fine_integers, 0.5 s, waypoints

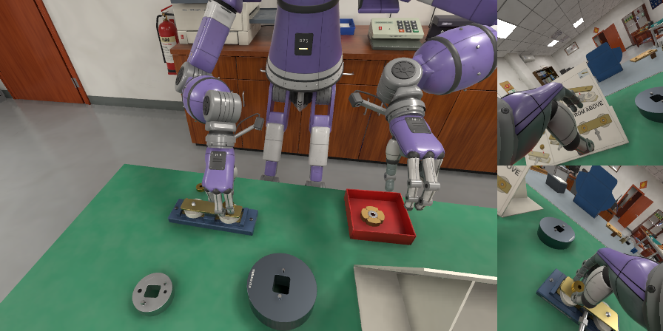R 522 -121 64, -1 0 -100, 100 9 -1, 19, tips 15 29 124, 25 62 126, 6 64 125, -10 42 57. L 529 218 172, 42 2 -91, -88 -22 -41, 66, tips 15 -6 124, 24 -87 126, 6 -87 125, -10 -40 66. Base. Camera 912 40 534, -74 -20 -65, -22 97 -5
52213,-12094,6429,-21171,-23118,17,1886,1479,2929,12447,2457,6217,12555,582,6413,12501,-979,4209,5671,52947,21758,17243,-22045,17516,-4620,6629,1474,-592,12424,2392,-8746,12558,595,-8696,12519,-993,-4013,6553,0,0,0

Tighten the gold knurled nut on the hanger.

52278,-12134,6472,-30461,-7933,66,459,1689,4606,11961,2274,5338,12285,554,5588,12172,-1079,4309,5571,52935,21715,17211,-22102,17499,-4708,6615,1476,-600,12426,2387,-8726,12556,590,-8644,12518,-993,-4029,6526,-79,33,-5
